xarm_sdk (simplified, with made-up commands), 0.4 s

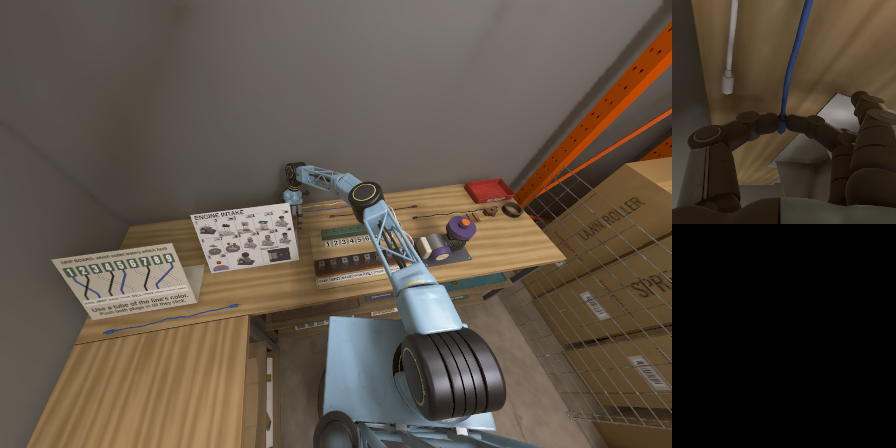R 788 515 44, -24 27 -93, -85 -52 6, 6, tips 0 -18 157, 30 96 176, 0 12 160, -30 94 177. Base. Head 3 53. Camera 15 208 1008, 60 3 -80, 5 -100 0
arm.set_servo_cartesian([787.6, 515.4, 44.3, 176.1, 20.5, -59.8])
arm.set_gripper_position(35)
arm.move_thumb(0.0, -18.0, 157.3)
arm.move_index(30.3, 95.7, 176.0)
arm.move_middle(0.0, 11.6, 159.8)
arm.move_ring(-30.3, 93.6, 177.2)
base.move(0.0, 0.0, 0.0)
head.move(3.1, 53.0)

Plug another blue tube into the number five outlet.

arm.set_servo_cartesian([791.3, 504.6, 115.1, 176.5, 19.8, -59.8])
arm.set_gripper_position(0)
arm.move_thumb(0.0, -10.9, 153.2)
arm.move_index(30.3, 94.6, 175.9)
arm.move_middle(0.0, -0.4, 153.8)
arm.move_ring(-30.3, 94.5, 176.2)
